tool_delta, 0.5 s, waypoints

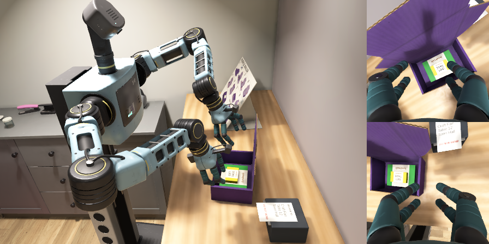R 57 616 683, 36 92 12, -15 19 -97, 30, tips 19 -23 131, 19 23 131, -19 24 131, -19 -24 131. L 139 579 860, 45 88 -13, -63 21 -75, 73, tips 19 44 131, 19 -45 131, -19 -45 131, -19 46 131. Base. Camera 1643, -5 51 86, 100 9 0

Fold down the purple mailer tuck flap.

R480464570506505500486t500505500i500494499m500494499r500506499 L549468437494494584459t500479500i500522500m500522500r500479500 B501500500
